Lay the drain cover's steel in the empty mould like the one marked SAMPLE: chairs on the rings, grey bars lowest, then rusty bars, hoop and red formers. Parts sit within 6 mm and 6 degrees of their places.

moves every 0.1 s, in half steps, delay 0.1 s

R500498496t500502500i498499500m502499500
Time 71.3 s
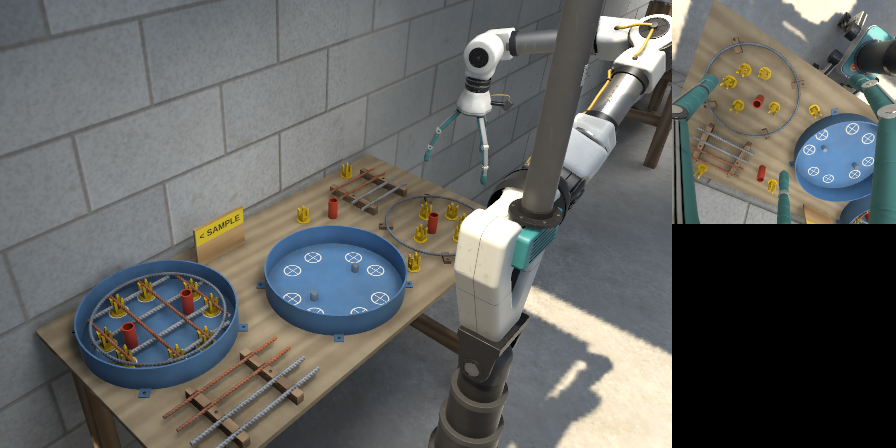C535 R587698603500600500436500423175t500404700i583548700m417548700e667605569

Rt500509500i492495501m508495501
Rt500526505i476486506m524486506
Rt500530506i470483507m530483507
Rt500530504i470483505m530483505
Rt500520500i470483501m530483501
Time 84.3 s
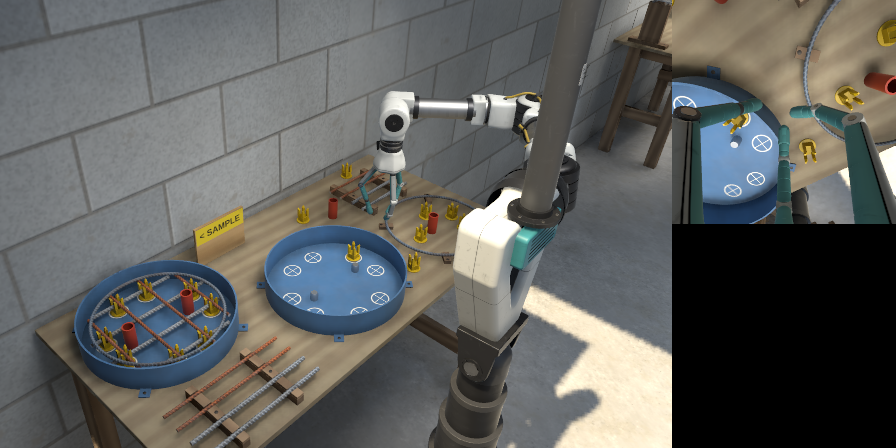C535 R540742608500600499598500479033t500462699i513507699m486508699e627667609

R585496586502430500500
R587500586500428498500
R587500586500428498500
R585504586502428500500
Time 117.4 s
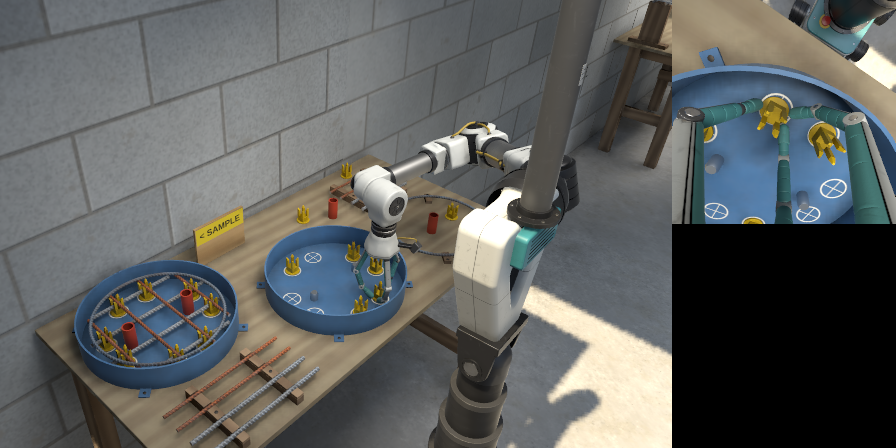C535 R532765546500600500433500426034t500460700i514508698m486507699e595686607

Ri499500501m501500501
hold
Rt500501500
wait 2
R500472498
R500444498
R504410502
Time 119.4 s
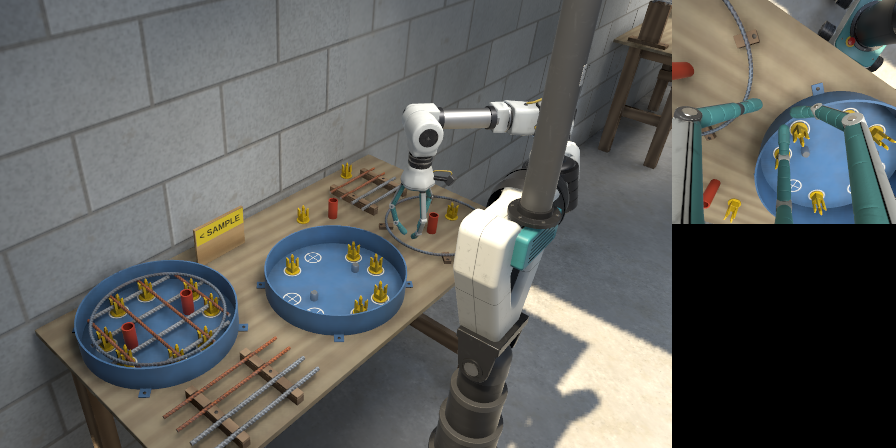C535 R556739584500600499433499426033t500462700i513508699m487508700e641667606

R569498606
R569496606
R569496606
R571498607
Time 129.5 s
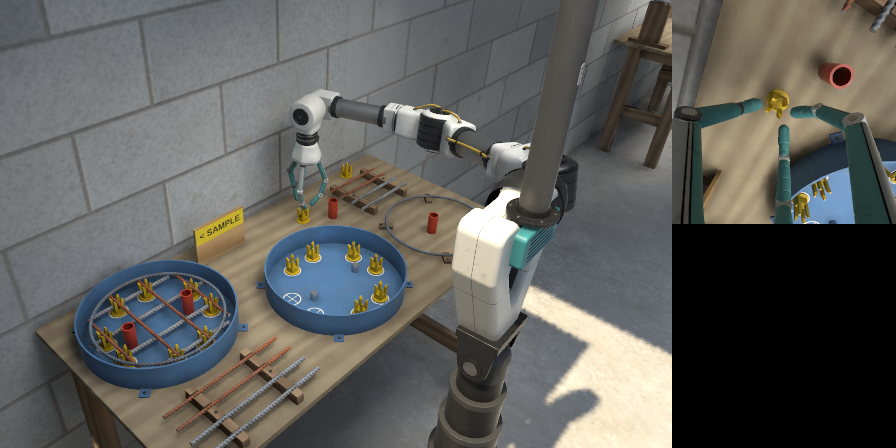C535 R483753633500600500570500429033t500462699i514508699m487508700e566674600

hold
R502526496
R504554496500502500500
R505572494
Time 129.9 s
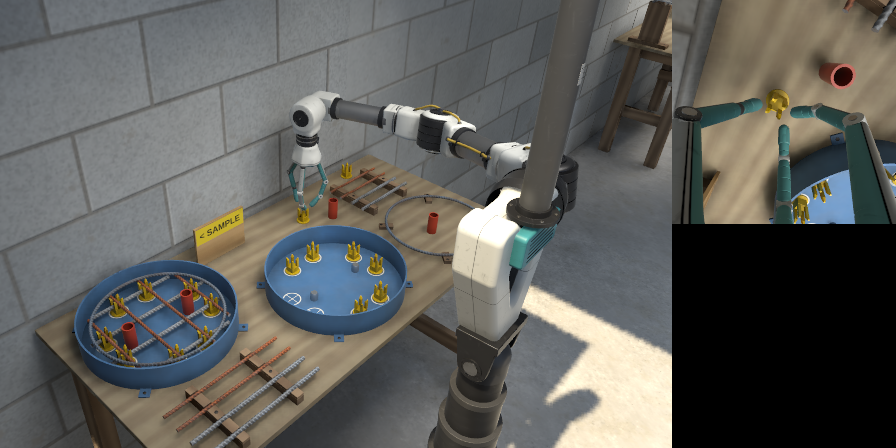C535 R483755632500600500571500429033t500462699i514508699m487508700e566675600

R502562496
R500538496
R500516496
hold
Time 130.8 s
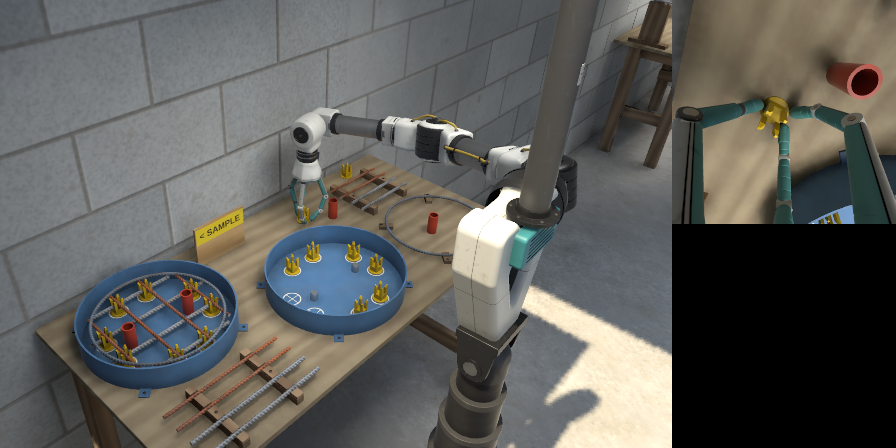C535 R483766632500600500570500429027t500466700i511507699m489506700e566681598

Rt500508500
Rt500508500
Rt500508499i499498500m501498499
Rt500510499i498496500m502497499
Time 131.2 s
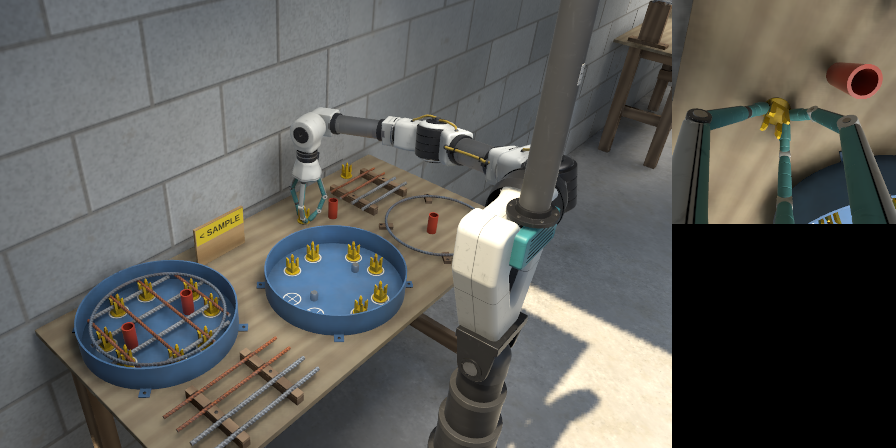C535 R483766632500600500570500429019t500473700i508506700m492506700e566681598

Rt500511498i497494500m502494498
Rt500512497i497493499m503493498
Ri496491498m503490498
Ri496489496m504489497
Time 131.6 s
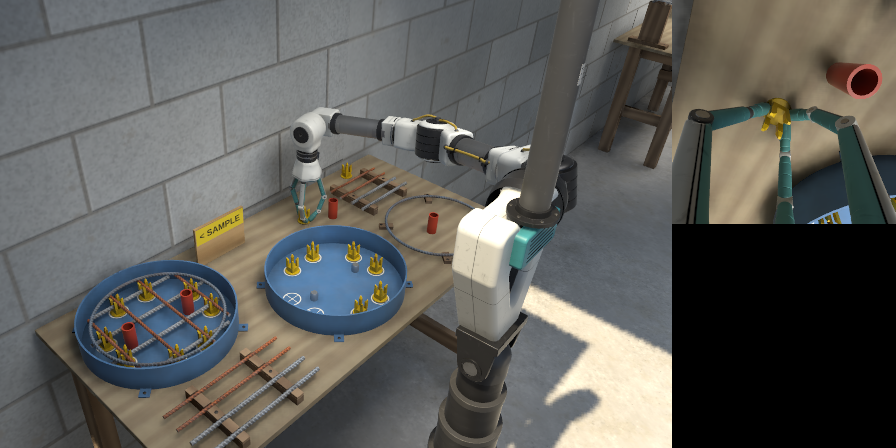C535 R483766632500600500570500429018t500474700i508506701m492506700e566681598

hold
hold
R501472494
R501444486
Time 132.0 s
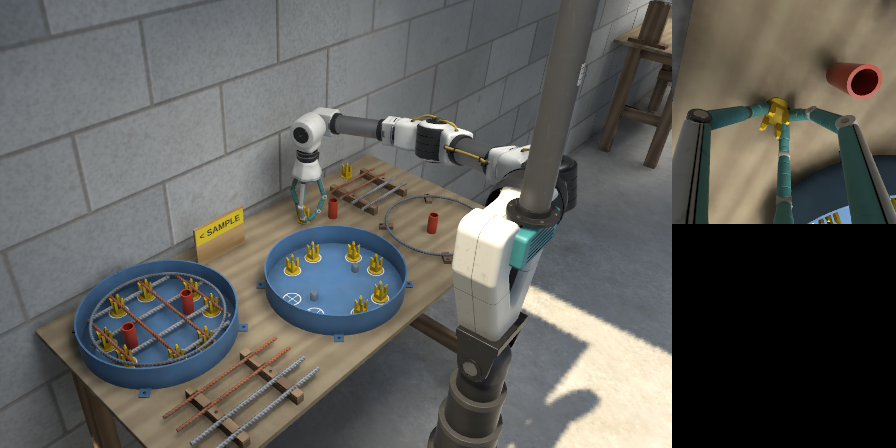C535 R483765632500600500570500429017t500473700i507505700m492505700e566680599

R499414464
R500406436500498500500
R498416405
R496434385500496500500
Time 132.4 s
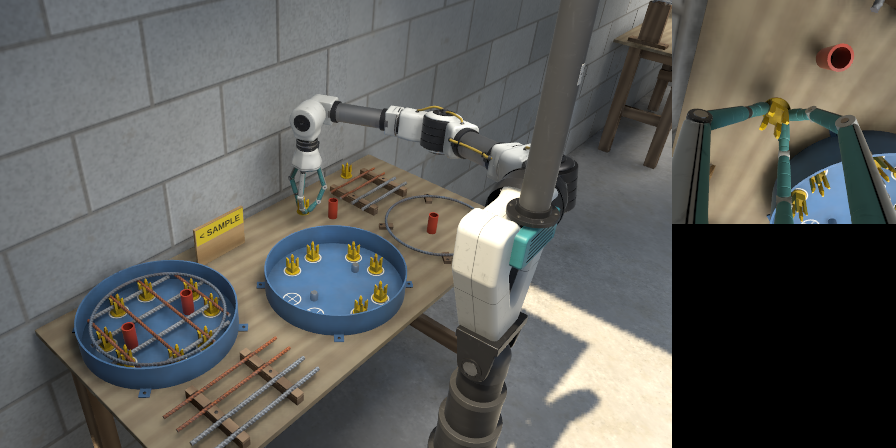C535 R483752625500600500570500429017t500473700i507505700m492504700e569676601

R495456371
R495470367498496500500
R496482365
R496490363498496498500
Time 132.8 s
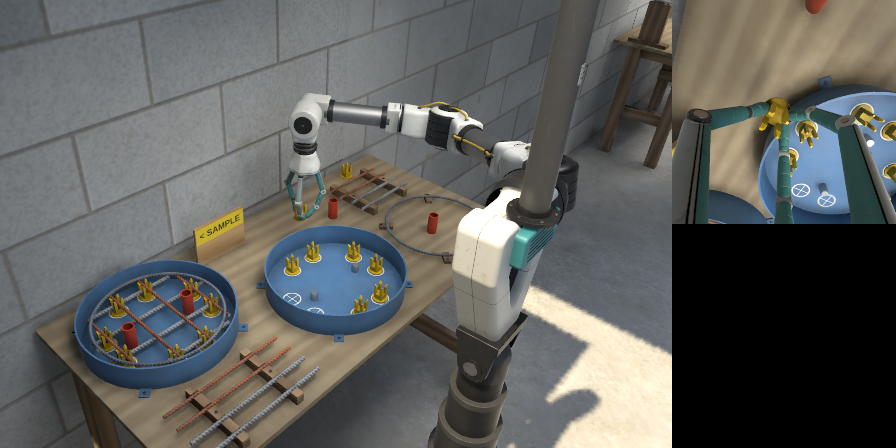C535 R482745603499600501572501430017t500473700i507505700m492504700e572674603

R496496363
R494500363
R496504363498496500500
R496508363
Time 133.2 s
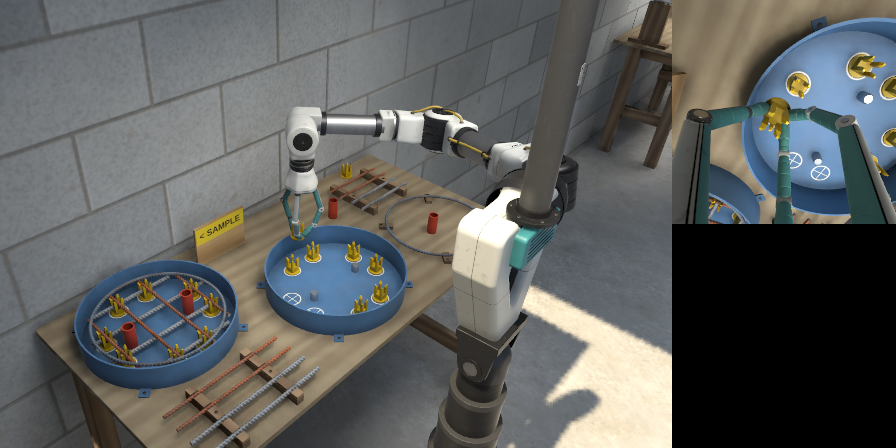C535 R481744580500600501573500432017t500473700i507505700m492504700e568675601

R496516365500496500500
R495526369
R495542377500498500500
R495558391498498500500
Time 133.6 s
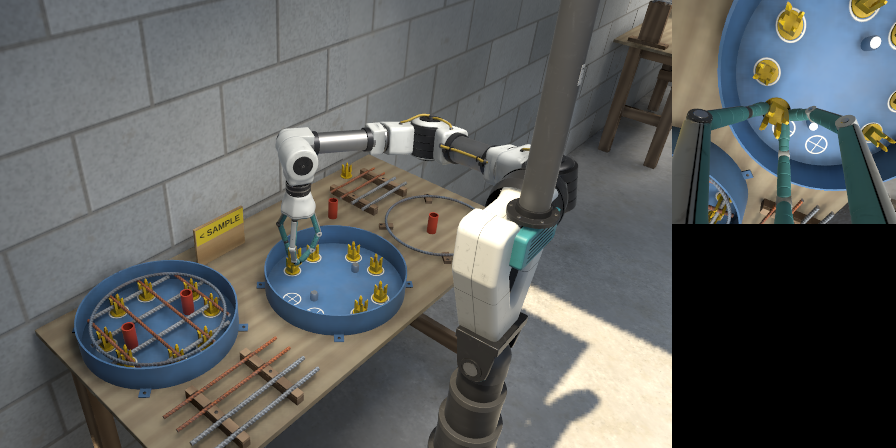C535 R481748556500600501574501433017t500473700i507505700m492504700e561678596

R499570422
R500572452
R500560476
R501544490
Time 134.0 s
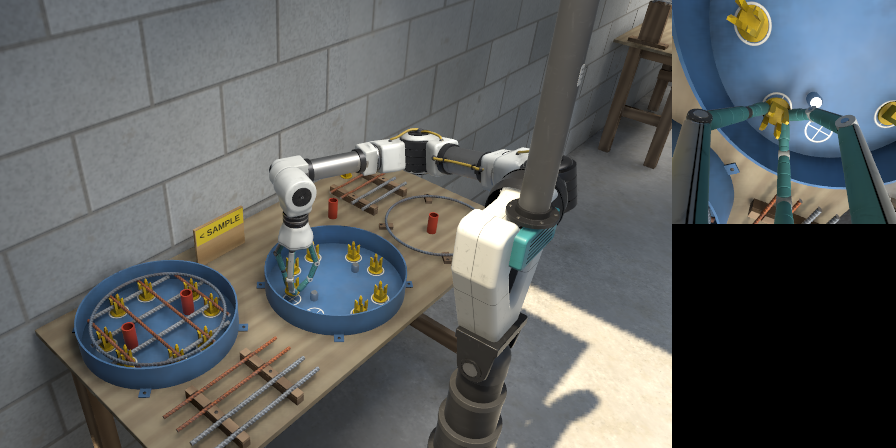C535 R480761543500600500575500434017t500473700i507505700m492504700e555686590

R500524496
hold
hold
hold
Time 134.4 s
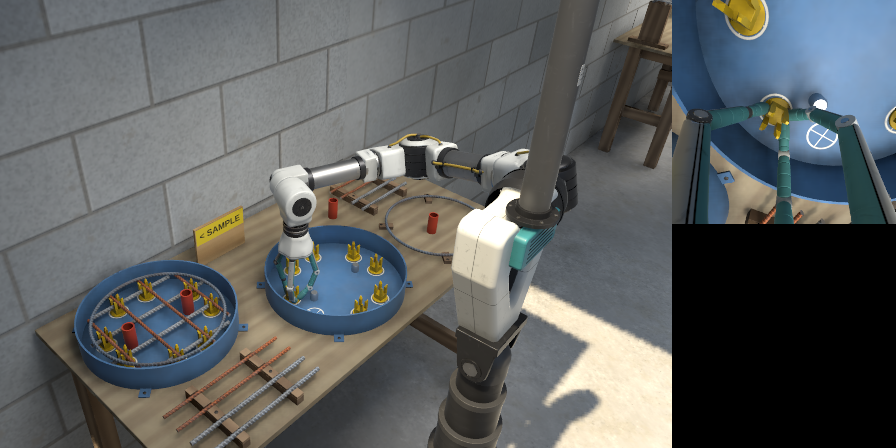C535 R480765543500600500575500434017t500473700i507505700m492504700e556688590

R500498498t500491500i506503500m495503500
Ri505503499m494503500
Rt500491500m495503500
Rt500491500i504503500m497502500
Rt500496500i502501501
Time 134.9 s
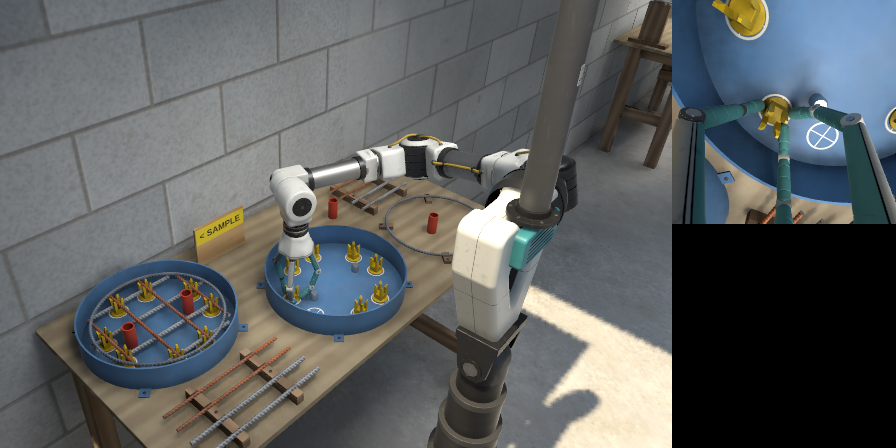C535 R480765543500600500575500434031t500463700i512507699m487507700e556688590

Rt500500499
Rm501500500
Rm501500500
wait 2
R500474498
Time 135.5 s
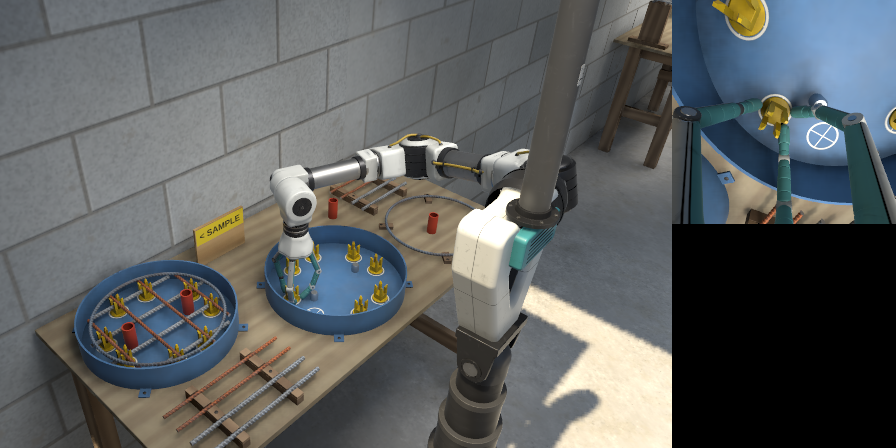C535 R480765543500600500575500434033t500462699i514508700m487508699e556688590

R500448498
R500414498
R500396496
R500394496
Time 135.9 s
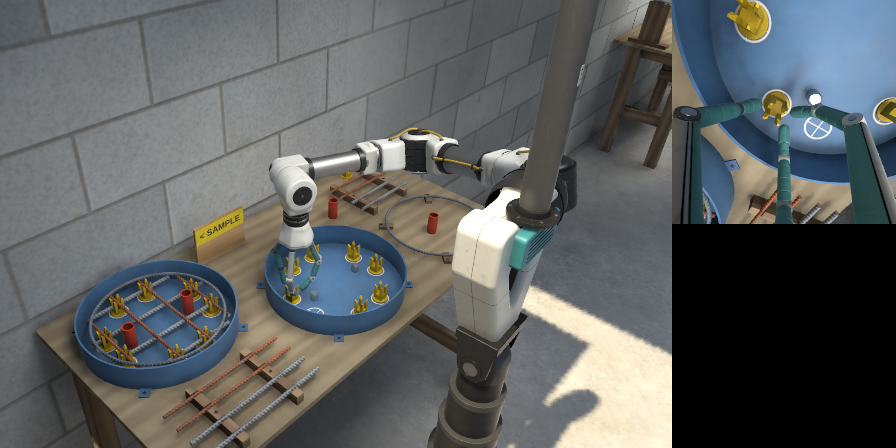C535 R480753543500600500575500434033t500462699i514508700m487508699e555682591

R500408496
R500442496
R500472498
hold
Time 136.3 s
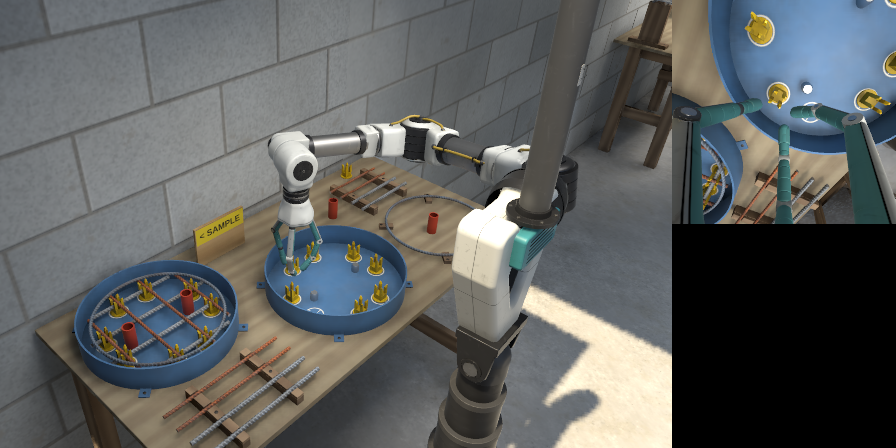C535 R480741543500600500575500434033t500462699i514508700m487508699e554677592

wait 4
R502500498
hold
hold
hold
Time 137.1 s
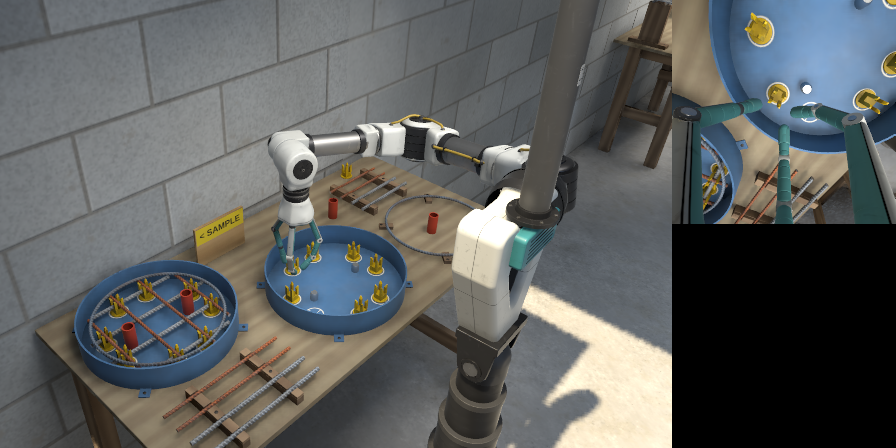C535 R480741543500600500575500434033t500462699i514508700m487508699e554677592

hold
B500497507
B500492518
B500486531
R502498500 B501480543
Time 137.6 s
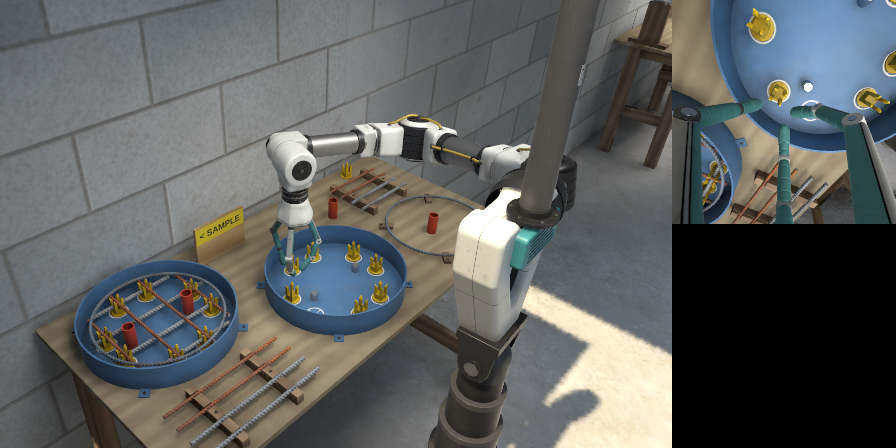C535 R479741540500600500577500436033t500462699i514508700m487508699e550677593

B501475555
B501472564
B502469570
B503467575
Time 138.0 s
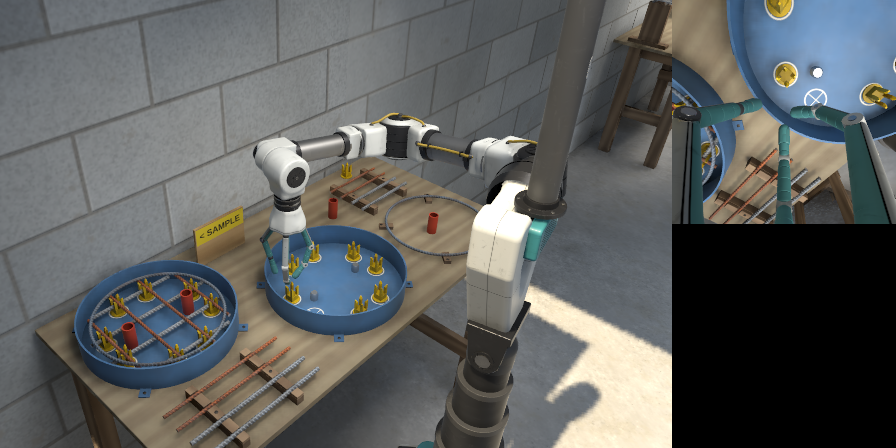C535 R476741533500600500585500448033t500462699i514508700m487508699e540677594

B502466577
B502467577
B502468575
B502470570
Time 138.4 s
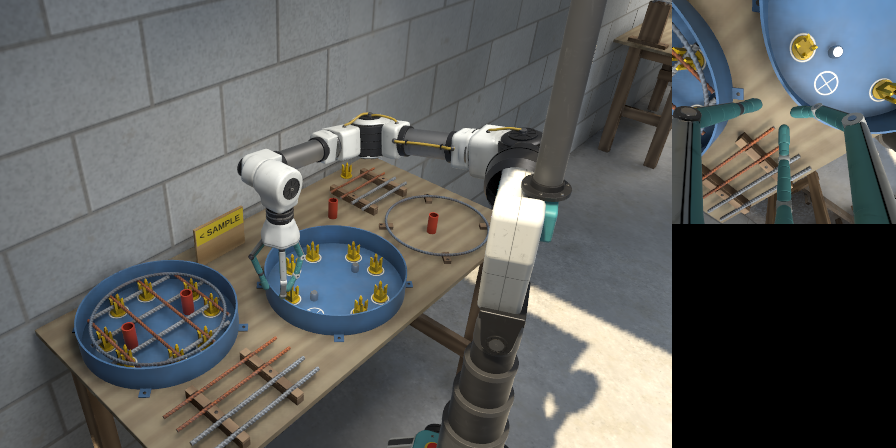C535 R473741518500600500596500471033t500462699i514508700m487508699e517677593

B502472563
B502476554
B501481543
B500487531
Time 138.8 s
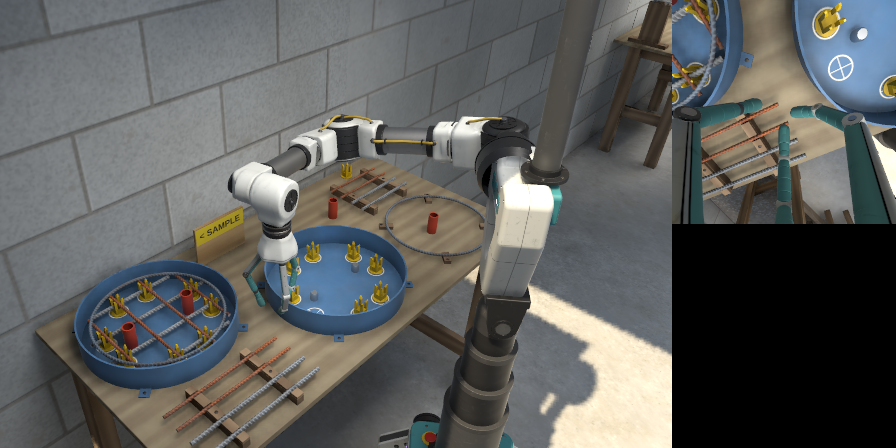C535 R472741508500600500599500487033t500462699i514508700m487508699e506677589

B500492518
hold
hold
hold
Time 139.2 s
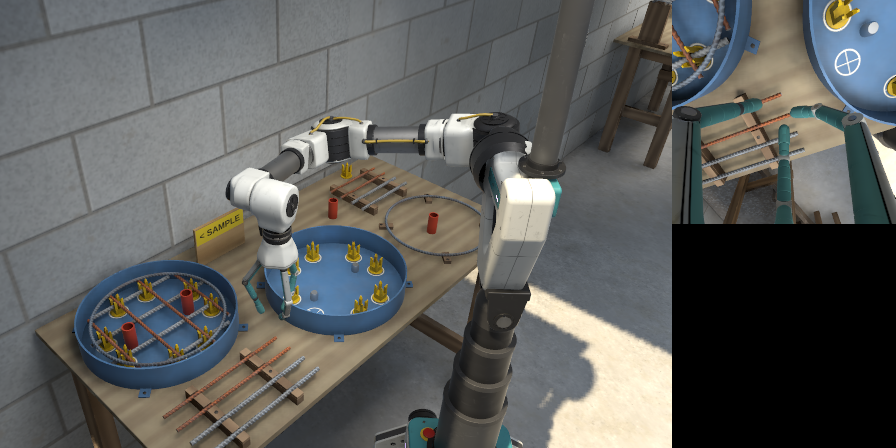C535 R473741504500600500600500493033t500462699i514508700m487508699e501677587

hold
hold
R508498527
R513498555500498500500
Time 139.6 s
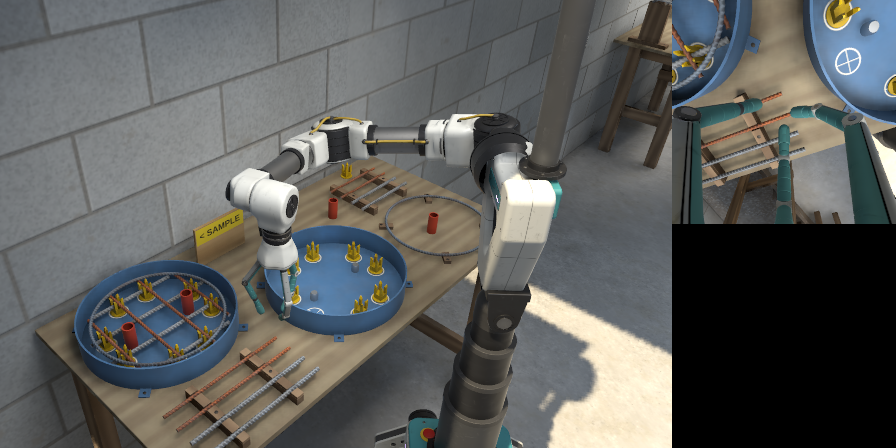C535 R473741503500600500600500493033t500462699i514508700m487508699e501677587

R520498592500492500500
R524498615500486498500
R527498629500478498500
R529498631500472498500
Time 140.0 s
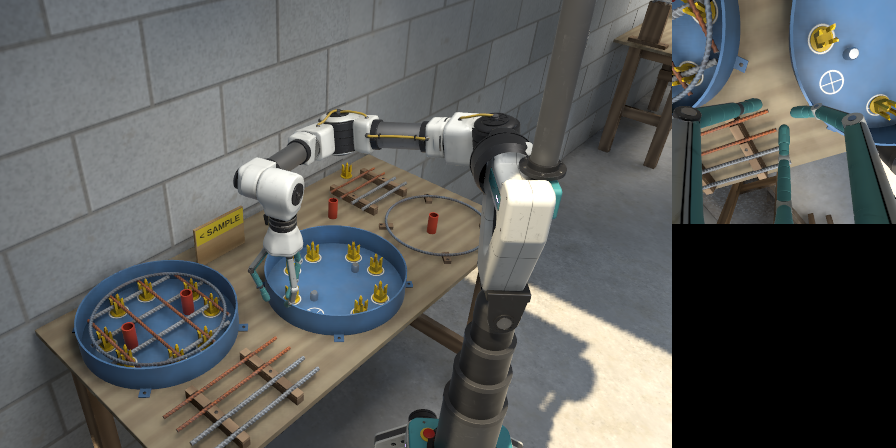C535 R475741517500600500600500497033t500462699i514508700m487508699e506677600

R529498629502464496500
R527498625502458496500
R524498618502456496500
R524498615502454496500
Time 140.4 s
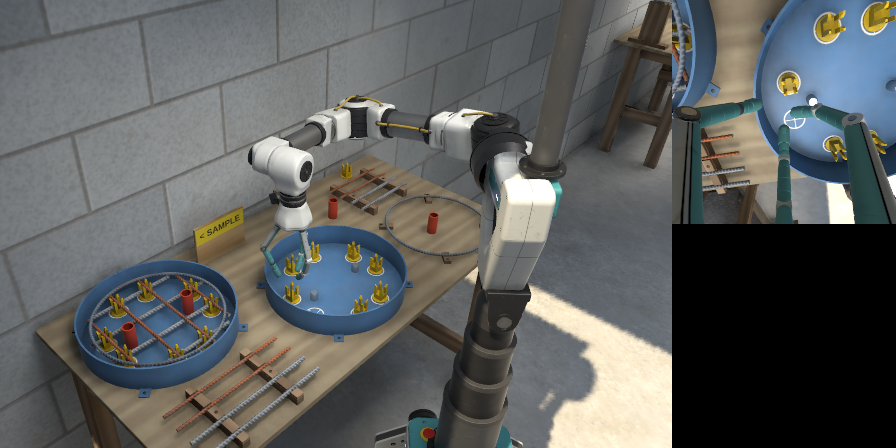C535 R480741541502600500599498517033t500462699i514508700m487508699e518676620

R525498611504454496500
R525498611504452496500
R525498611504454496500
R525498611504454496500
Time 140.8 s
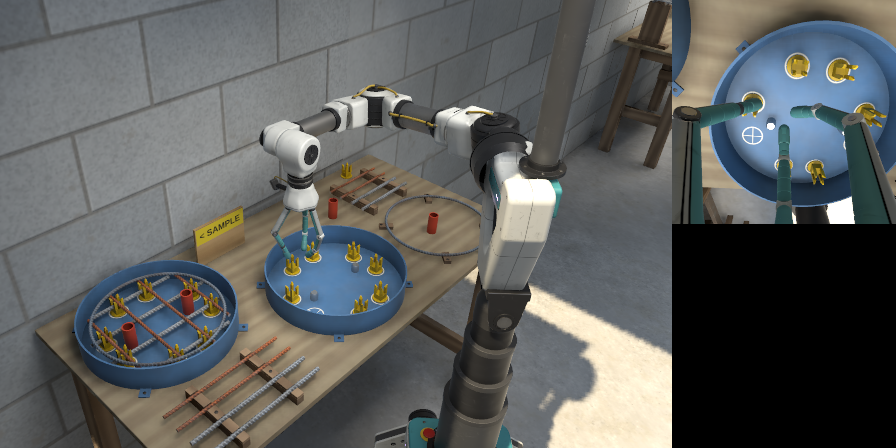C535 R484741561503600502590496544033t500462699i514508700m487508699e531673633

R525498611504454496500
R525496611504452498500
R525496611504452498500
R525496611504452498500
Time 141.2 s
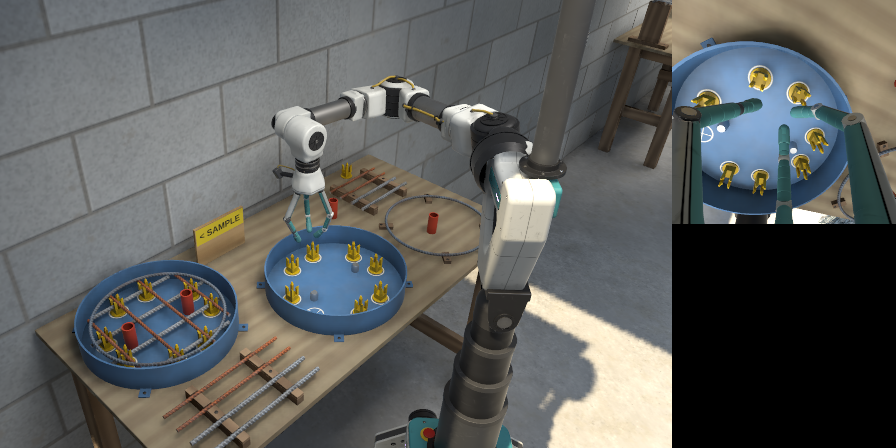C535 R488741582504600505574493567033t500462699i514508700m487508699e545671643

R525498611504452498500
R525498611504454498500
R525498611504454498500
R525498611504454498500
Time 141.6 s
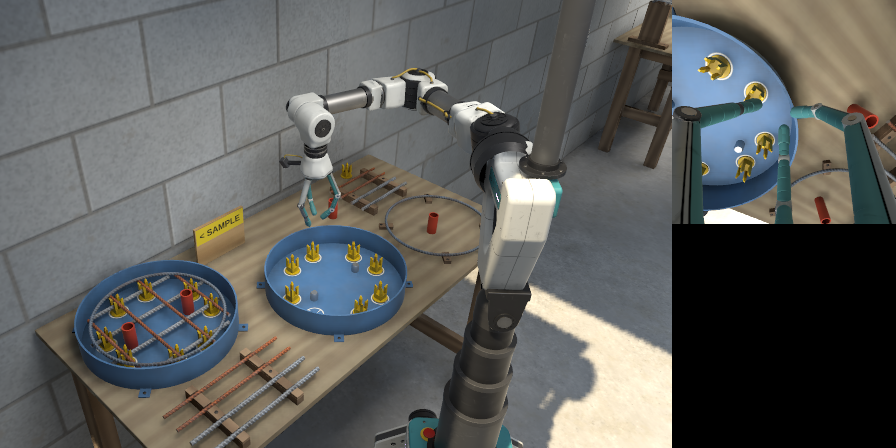C535 R492741602503600508551491586033t500462699i514508700m487508699e560668651

R525498611504452498500
R525496611504452500500
R527496611506452501500
R527496611506452501500
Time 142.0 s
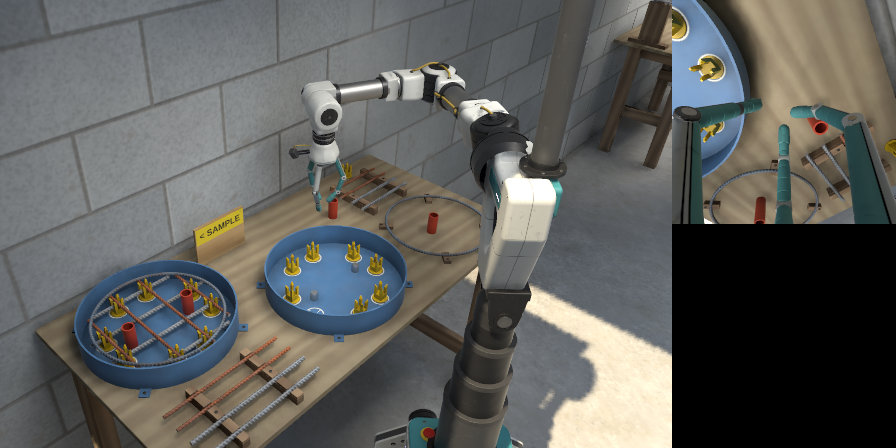C535 R496741623501599511525489596033t500462699i514508700m487508699e574665655

R527498611506452501500
R525498611504452500500
R525498611504454502500
R527496611504454502500
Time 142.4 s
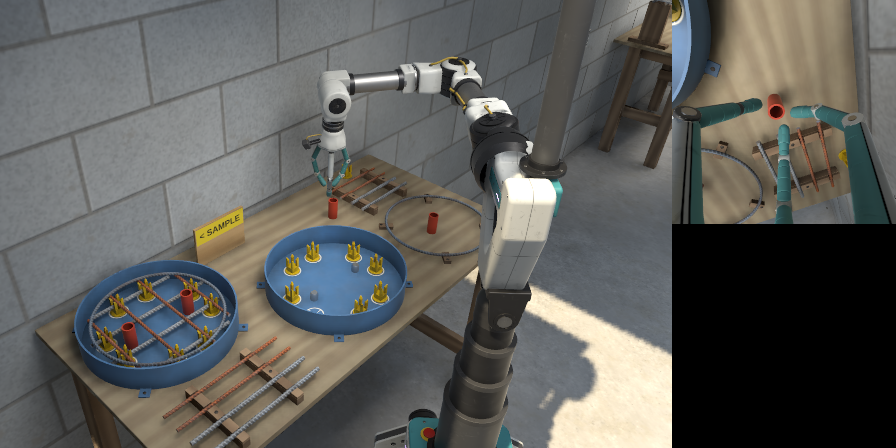C535 R500741643497599513496487599033t500462699i514508700m487508699e588661656

R527496611506452503500
R526496613506452503500e554490499
R526498617504452502500e548496498
R528500621504454502500
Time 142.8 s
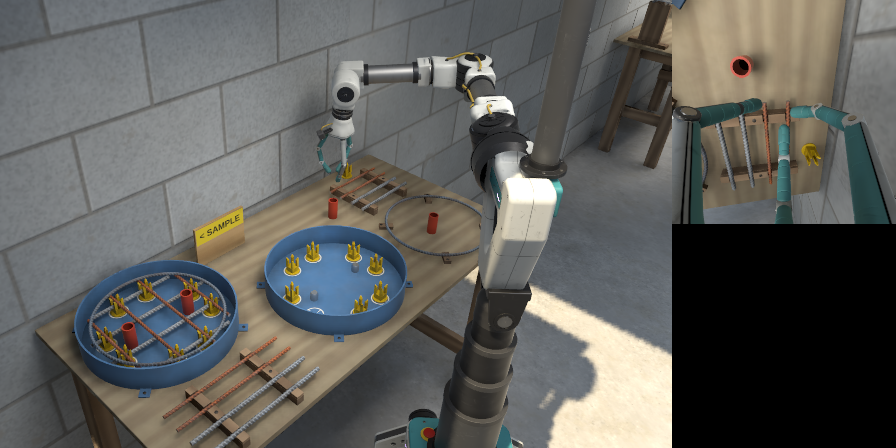C535 R504741663492599514468484593033t500462699i514508700m487508699e598658656

R529504627504458502500
R531508629504464502500
R529518629504472502500
R528526623504478502500
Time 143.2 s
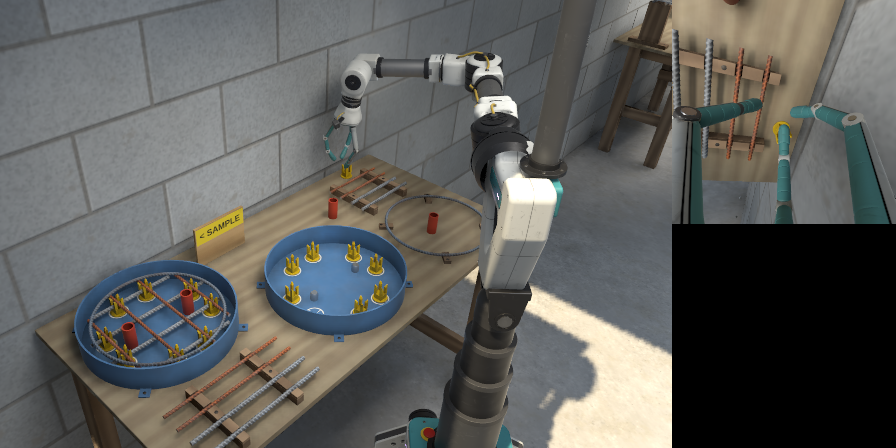C535 R508742686488598513446483582033t500462699i514508700m487508699e604658656

R522544596502486502500
R514552565502492502500
R507540533
R505520510
